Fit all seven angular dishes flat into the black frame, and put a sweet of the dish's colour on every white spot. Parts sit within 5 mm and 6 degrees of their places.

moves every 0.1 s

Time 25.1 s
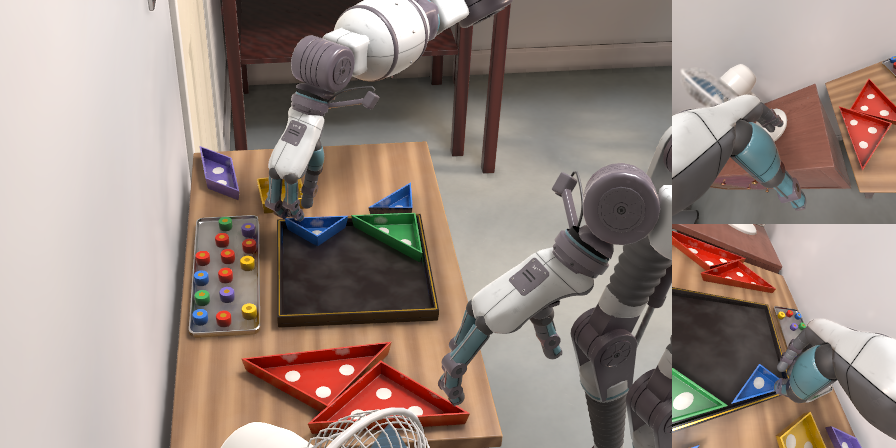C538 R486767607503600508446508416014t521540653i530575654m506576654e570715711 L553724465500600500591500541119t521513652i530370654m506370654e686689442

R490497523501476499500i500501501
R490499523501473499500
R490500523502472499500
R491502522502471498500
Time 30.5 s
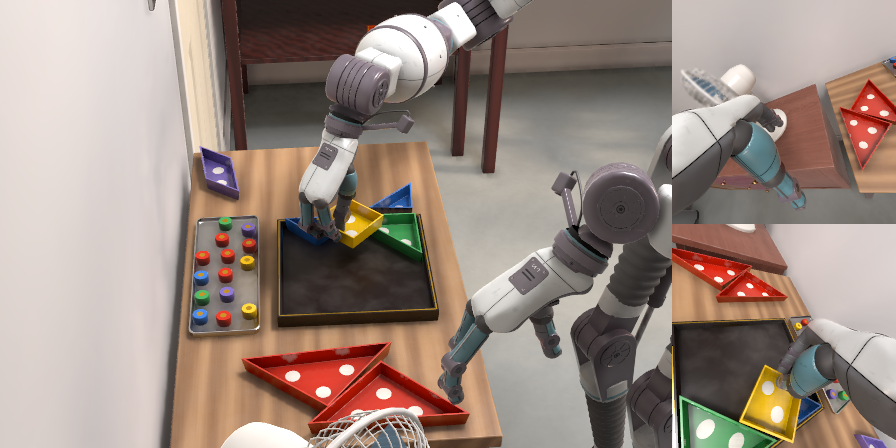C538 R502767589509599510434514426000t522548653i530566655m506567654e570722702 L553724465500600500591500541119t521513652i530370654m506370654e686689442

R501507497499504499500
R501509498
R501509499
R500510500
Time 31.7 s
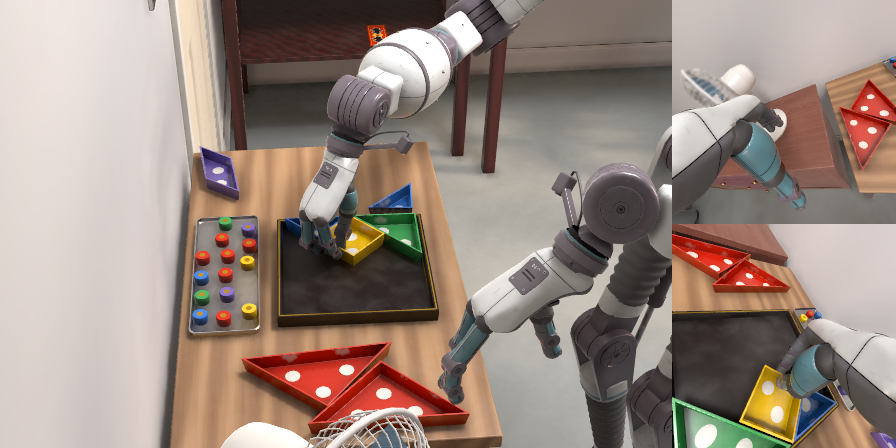C538 R502777589510599509431513428000t522548653i530566655m506567654e573725701 L553724465500600500591500541119t521513652i530370654m506370654e686689442

hold
hold
hold
R500501500t501512496i500492497m500496498
Rt500499500i500499500m500499500
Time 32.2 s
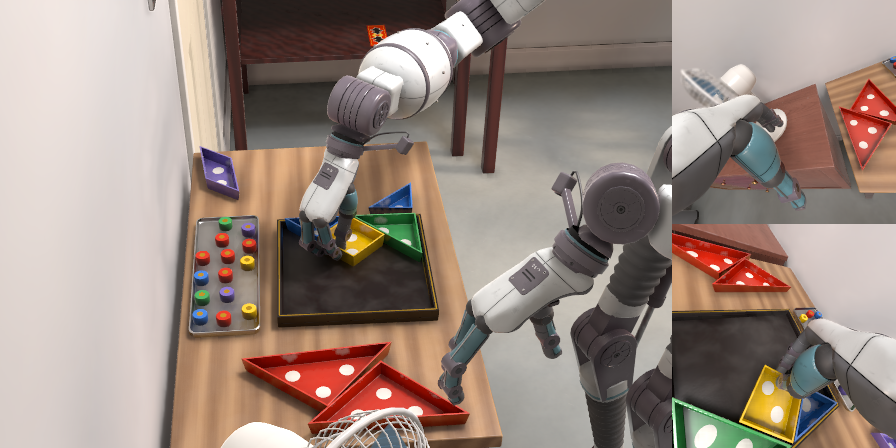C538 R502777589510599509431513428000t521547653i530566655m506567654e573725701 L553724465500600500591500541119t521513652i530370654m506370654e686689442

Ri500501500m500501500
hold
Rt500500499i500501500m500501500
R500499501i500501500m500502500
R500492501t500496500i500506500m500506500
R499484500t500493500i500510499m500507500
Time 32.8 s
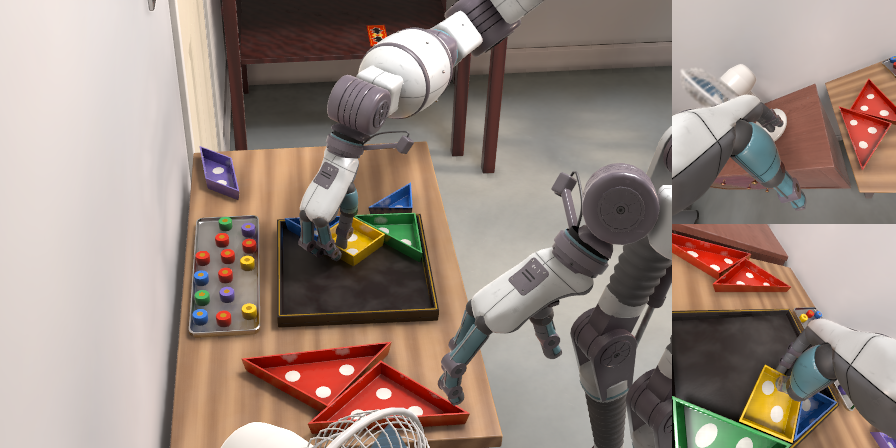C538 R502776590511599509431514429005t521545652i530569655m506571654e573725701 L553724465500600500591500541119t521513652i530370654m506370654e686689442

R497478501499500500500m500505500
R495477504t500498501i500503500
R485482514500499500500
R474490524
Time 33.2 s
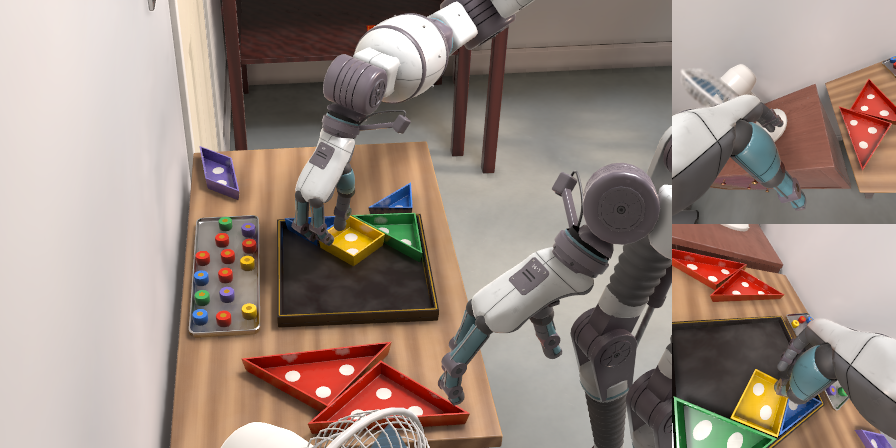C538 R499768592510599508432513428016t521540653i530576654m506576654e570721703 L553724465500600500591500541119t521513652i530370654m506370654e686689442

R463495534500497500500
R456498540500496500500
R451498544500495500500
R451500545501495500500
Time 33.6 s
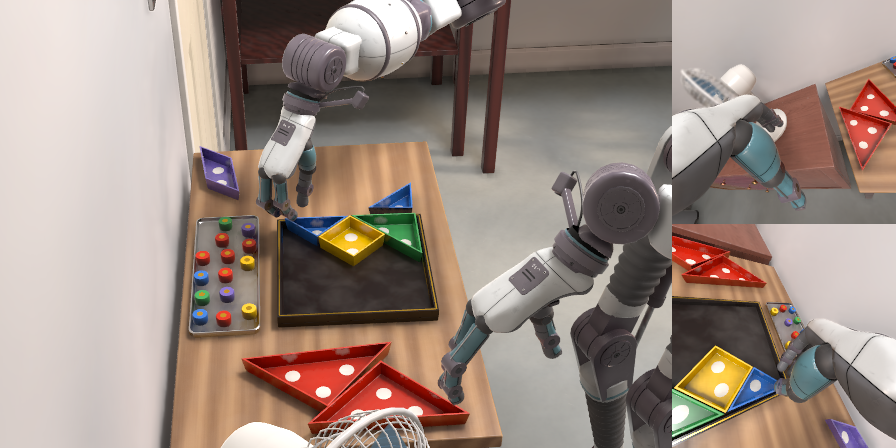C538 R481766608510599509436513424015t521540653i530576655m506576654e566713709 L553724465500600500591500541119t521513652i530370654m506370654e686689442

R451500545501494500500
R452500545501494500500
R452500544500495500500
R453502543500495501500
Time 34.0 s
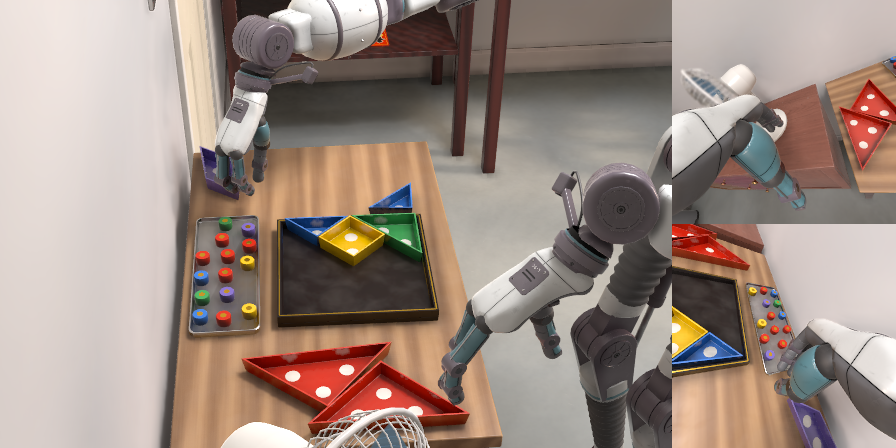C538 R461766627509599511442514419015t521540653i530576655m506576654e559706710 L553724465500600500591500541119t521513652i530370654m506370654e686689442

R457506539501496501500
R465509532501497501500
R477512521
R488512511
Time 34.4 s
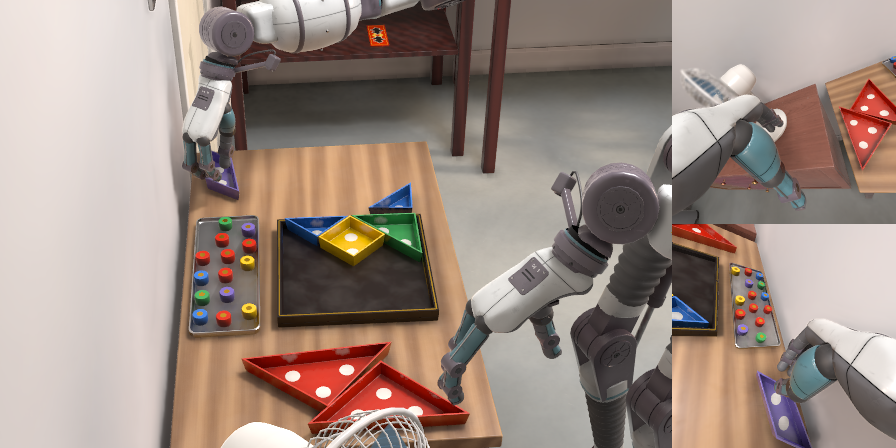C538 R446770641508599511446514417015t521540653i530576655m506576654e553704705 L553724465500600500591500541119t521513652i530370654m506370654e686689442

R496508504
hold
hold
hold
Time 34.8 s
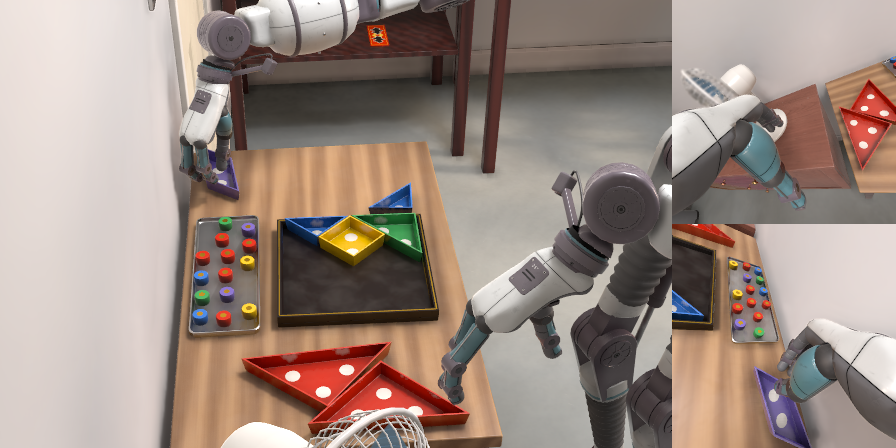C538 R444772642508599511446514417015t521540653i530576655m506576654e553704704 L553724465500600500591500541119t521513652i530370654m506370654e686689442

R500504500
R500508500
R500513500
R500515500
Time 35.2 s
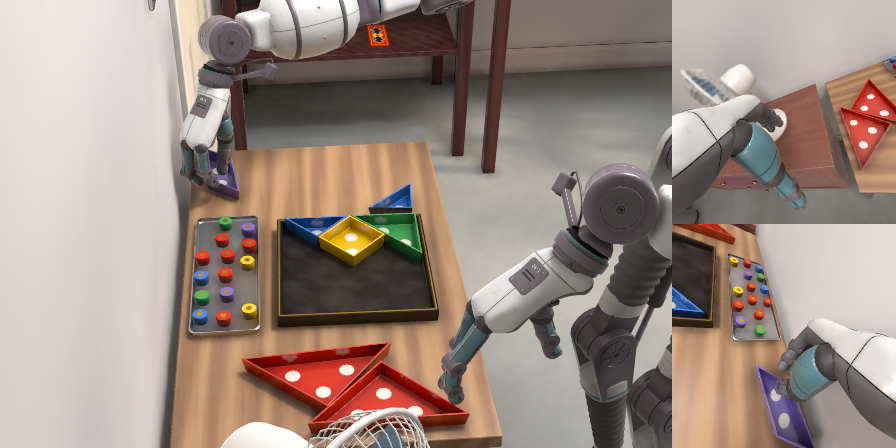C538 R444775642508599512446514417015t521540653i530576655m506576654e553705703 L553724465500600500591500541119t521513652i530370654m506370654e686689442

R500514500
R500511499500499500500
hold
R500502500500500500500
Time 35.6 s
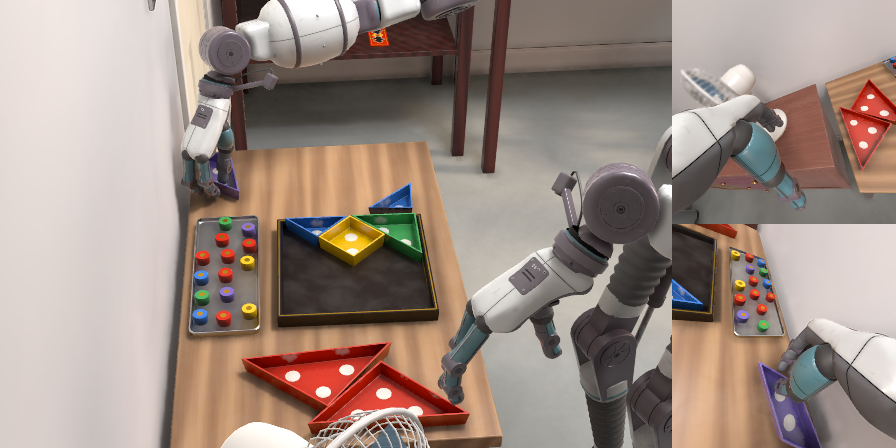C538 R444780642508599511447514417015t521540653i530576655m506576654e553707701 L553724465500600500591500541119t521513652i530370654m506370654e686689442

hold
hold
Rt500505500i500497500m500497500
R500501500t500506500i500495500m500496500
Rt500506500i500495500m500496500
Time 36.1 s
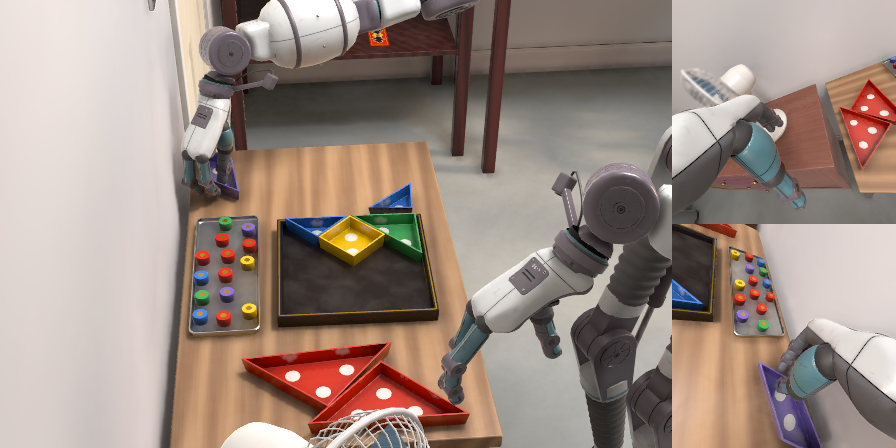C538 R444780642508599511446514417009t521544654i530573655m506573654e553707702 L553724465500600500591500541119t521513652i530370654m506370654e686689442

Rt500505500i500495500m500496500
Rt500501500i500495500m500496500
Ri500495500m500495500
Ri500500499m500495500
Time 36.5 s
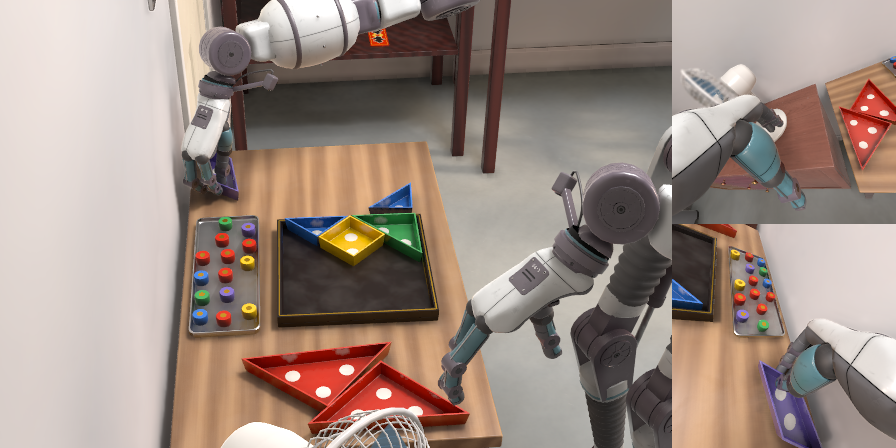C538 R444780642508599511446514417001t521546654i530568655m506568654e553707702 L553724465500600500591500541119t521513652i530370654m506370654e686689442

Rt500506498i500497498m500500499
Rt502516495i500492497m500499498
R500499500t503524491i499486495m501496497
R500494500t503525491i499484494m501493497
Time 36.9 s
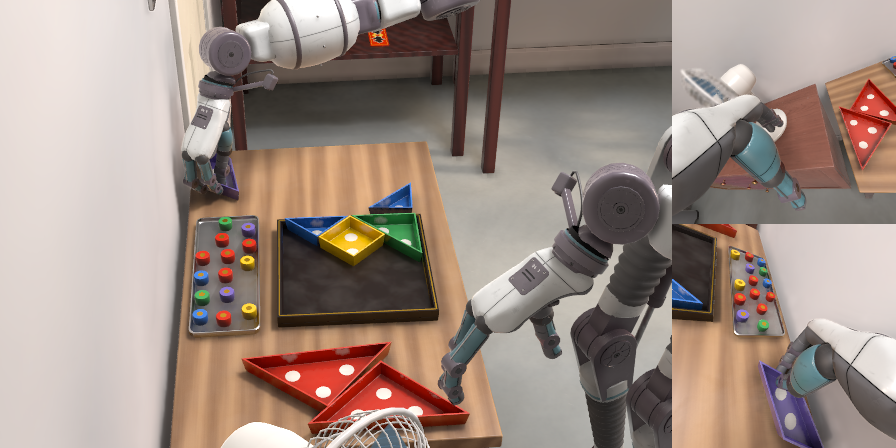C538 R444780642508599511446514417000t521549653i530567654m506568654e553707702 L553724465500600500591500541119t521513652i530370654m506370654e686689442

R500487500
R501477499t503523491
R505470496
R515471486m500492496
